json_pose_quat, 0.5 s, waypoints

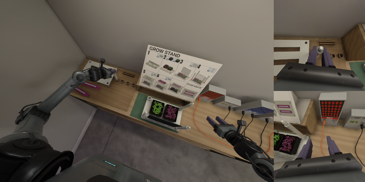R 437 -428 205, 66 24 -71, 34 -94 0, 50. L 558 354 180, 70 -12 -71, -17 -98 0, 21. Base. Head 20 69. Camera 213 19 853, 34 12 -93, 34 -94 0
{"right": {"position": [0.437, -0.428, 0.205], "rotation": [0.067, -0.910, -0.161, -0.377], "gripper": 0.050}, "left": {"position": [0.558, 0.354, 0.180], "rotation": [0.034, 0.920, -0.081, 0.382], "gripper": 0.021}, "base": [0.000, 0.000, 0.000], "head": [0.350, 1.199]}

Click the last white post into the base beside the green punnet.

{"left": {"position": [0.557, 0.351, 0.207], "gripper": 0.001}}
